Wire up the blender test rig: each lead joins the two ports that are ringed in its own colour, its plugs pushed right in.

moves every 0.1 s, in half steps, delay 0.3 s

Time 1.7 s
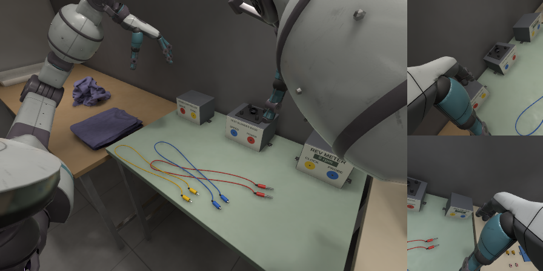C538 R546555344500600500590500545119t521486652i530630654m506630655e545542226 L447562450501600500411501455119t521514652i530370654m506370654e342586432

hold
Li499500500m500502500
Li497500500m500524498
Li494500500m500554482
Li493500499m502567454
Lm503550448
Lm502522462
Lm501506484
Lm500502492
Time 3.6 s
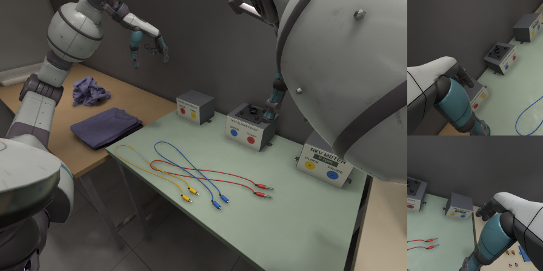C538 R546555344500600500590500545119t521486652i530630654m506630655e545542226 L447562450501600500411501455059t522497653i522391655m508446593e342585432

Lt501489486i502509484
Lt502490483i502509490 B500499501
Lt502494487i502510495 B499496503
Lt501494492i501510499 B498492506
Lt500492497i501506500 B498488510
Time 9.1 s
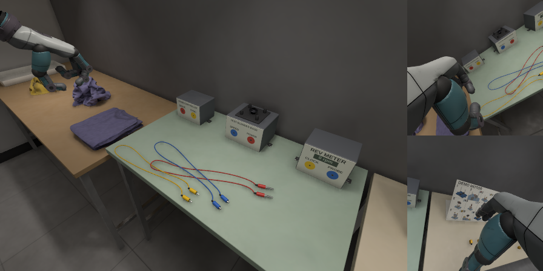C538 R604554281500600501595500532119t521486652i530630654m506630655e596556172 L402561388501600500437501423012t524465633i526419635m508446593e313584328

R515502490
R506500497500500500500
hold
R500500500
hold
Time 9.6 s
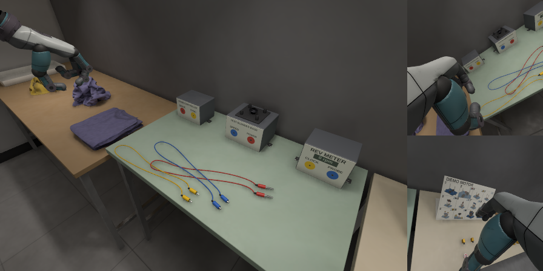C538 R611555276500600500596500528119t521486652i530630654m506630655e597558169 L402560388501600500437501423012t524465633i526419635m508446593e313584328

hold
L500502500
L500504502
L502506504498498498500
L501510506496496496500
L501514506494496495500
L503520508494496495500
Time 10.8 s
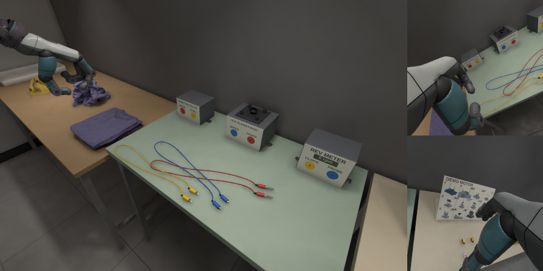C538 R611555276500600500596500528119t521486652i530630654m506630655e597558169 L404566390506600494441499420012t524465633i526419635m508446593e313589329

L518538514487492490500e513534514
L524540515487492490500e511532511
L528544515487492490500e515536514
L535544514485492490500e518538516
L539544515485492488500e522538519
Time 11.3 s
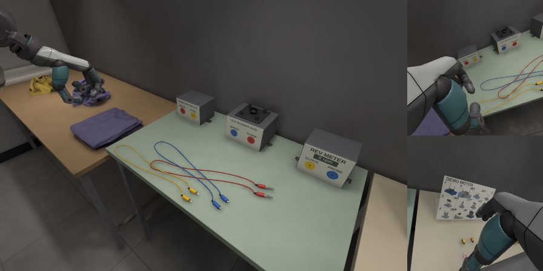C538 R611555276500600500596500528119t521486652i530630654m506630655e597557168 L408575393515598484446495416012t524465633i526419635m508446593e315597331

L547548513483492488500e526540521
L553546512483492490500e530538524
L559542509483492490500e535536526
L566544508483494490500e537536526
L572544504483494492500e537530526
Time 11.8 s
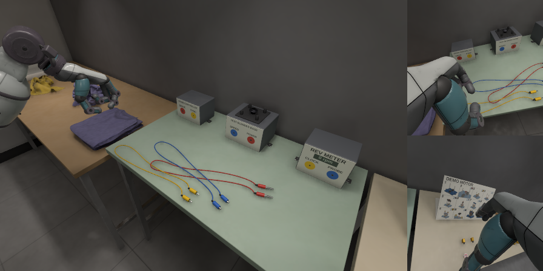C538 R611555276500600500596500528119t521486652i530630654m506630655e597557168 L419587396525593472451487414012t524465633i526419635m508446593e321606336

L578542501485494492500e543528529
L585538498485494494500e545528529
L591534494485496494500e551522532
L594530491485496494500e551514532
L596528487484496496500e553510532
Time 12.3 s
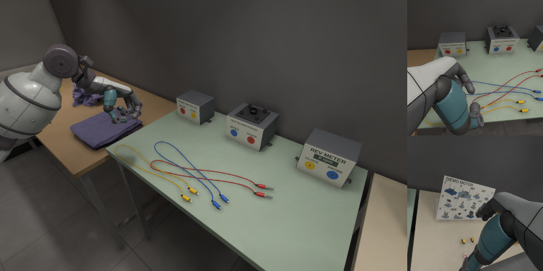C538 R611555276500600500596500528119t521486652i530630654m506630655e597557168 L438597396533585460455477414012t524465633i526419635m508446593e332614344

L597526483486496498500e557506533
L599522479486498498500e555502530
L601520475488498499500e557496531
L600516473490498501500e561492531
L598514469492498503500e559486529
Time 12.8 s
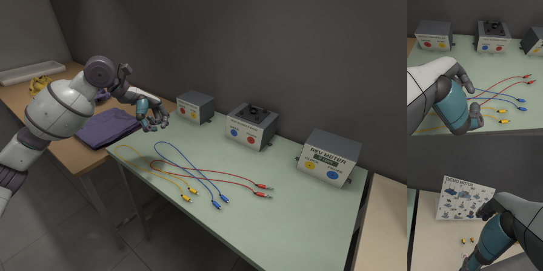C538 R611555276500600500596500528119t521486652i530630654m506630655e597557168 L463604392536578449456466417012t524465633i526419635m508446593e347616352

L594512467492498503500e557482527
L593510464494498503500e556480525
L589508464496496504500e560474525
L583508463495496506500e556470523
L577508465497496506500e556466521
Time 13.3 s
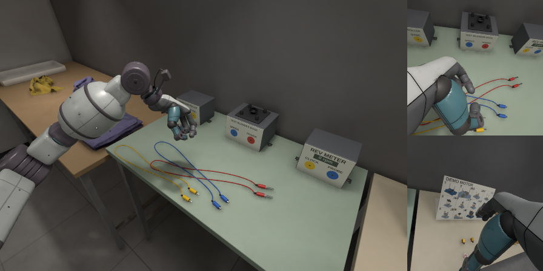C538 R611555276500600500596500528119t521486652i530630654m506630655e597557168 L488608384535575443458458419012t524465633i526419635m508446593e363612360

L572504466499498506500e554464518
L566504465499498506500e553462516
L562506467499496506500e549462514
L556506470501494506500e543462511
L550506471503496506500e539464509
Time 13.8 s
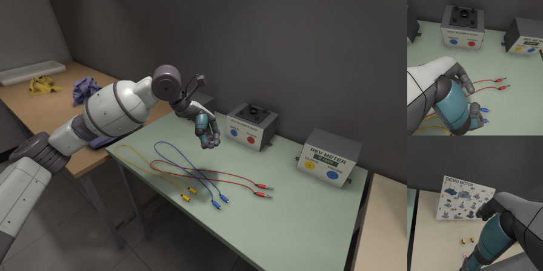C538 R611555276500600500596500528119t521486652i530630654m506630655e597557169 L508609375531575442463454420012t524465633i526419635m508446593e377604365

L543504475503496506500e538464506
L541504477503496506500e538464504
L535504480503496506500e532466504
L530504481503496506500e526470503
L526506485504496504500e522474503
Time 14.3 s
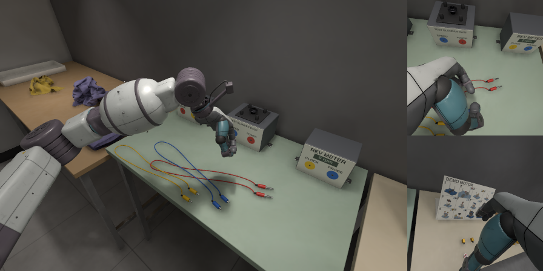C538 R611555276500600500596500528119t521486652i530630654m506630655e597557168 L521611368529578444469453418012t524465633i526419635m508446593e388595367

L523502489504496504500e522470501
L517502490e516476500
L513500491502498502500e514480500
L511504493502498502500e514486500
L508500497502498502500e512486499
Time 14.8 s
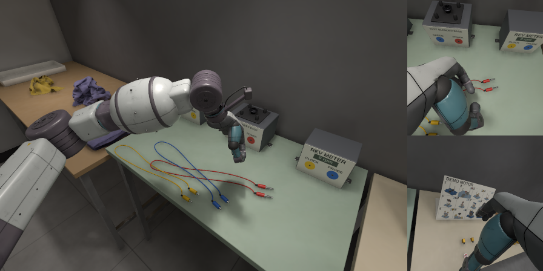C538 R611554276500600500596500528119t521486652i530630654m506630655e597557168 L527612364527581447473454415012t524465633i526419635m508446593e394587367

L504502496
L502504498
hold
hold
hold
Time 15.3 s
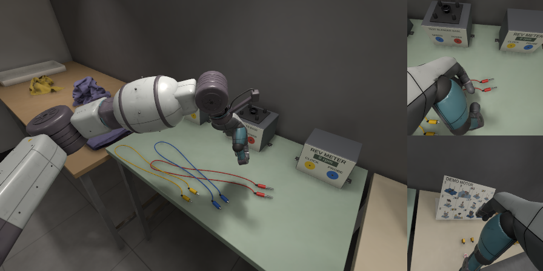C538 R611555276500600500596500528119t521486652i530630654m506630655e597557168 L529613363526582448475454415012t524465633i526419635m508446593e396585367

L505504509502500500500
L512512517504500498500
L519526528506500499500
L524540535510498497500
L526554535513500495500
L525562531517500494500e500524502
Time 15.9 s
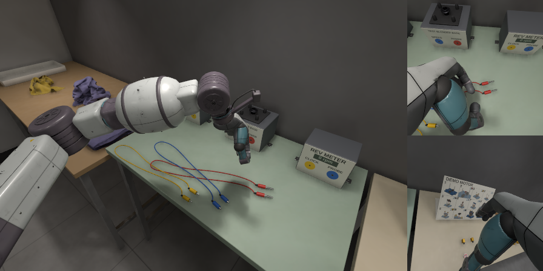C538 R611555276500600500596500528119t521486652i530630654m506630655e597557168 L531615366527583450475456414012t524465633i526419635m508446593e397586367

L521574529519500492500e496528502
L520584522521498492500e494532501
L518584518521498492500e494534499
L513582510519500492500e494534499
L510570503515500494500
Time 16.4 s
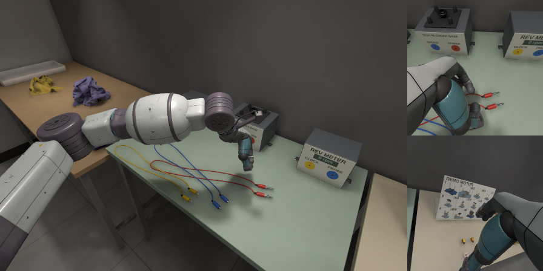C538 R611555276500600500596500528119t521486652i530630654m506630655e597557169 L537632375531588463473470408012t524465633i526419635m508446593e398593368

L506558501511500495500
L504536498
L502524500504498498500
hold
hold
